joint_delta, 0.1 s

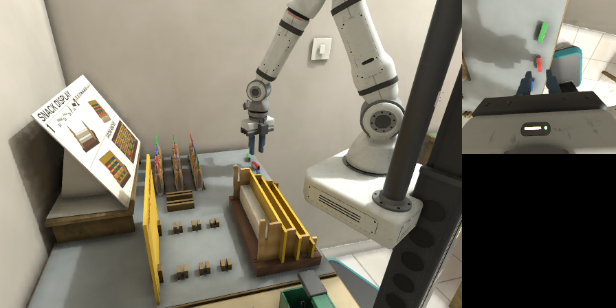R joints -28 22 133 1 25 37, 391 181 79, -1 0 -100, -16 -99 0, 29. Torso joints 495. Base. Camera -288 836 537, 70 -55 -45, -62 -79 0

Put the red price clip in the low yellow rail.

R501518502492476506497 B500500500
